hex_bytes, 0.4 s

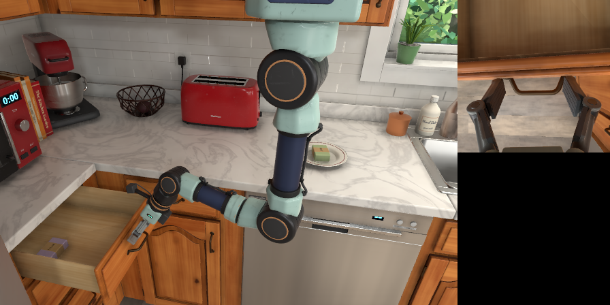R -274 716 760, -55 83 2, 22 12 97, 78. Camera 800, 0 50 87, 100 -1 0

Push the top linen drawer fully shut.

B697F8A568049267FB2F5
